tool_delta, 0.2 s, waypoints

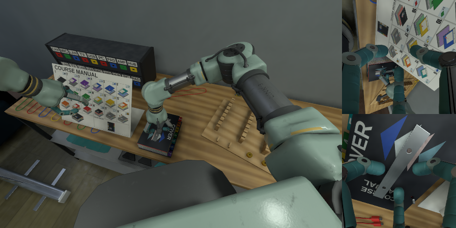R -62 595 373, 0 100 0, -95 0 33, 46, tips 0 -31 133, 26 15 133, -27 15 132. L -364 418 373, 26 89 37, -46 -23 86, 40, tips 0 28 147, 24 -14 146, -24 -14 146. Base. Head -13 52. Camera 652, 0 79 61, 100 0 0

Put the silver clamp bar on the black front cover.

R500500501500500500501t500500500i500500500m501501500 L500500500500500500501i500500501m500500501 B500500500
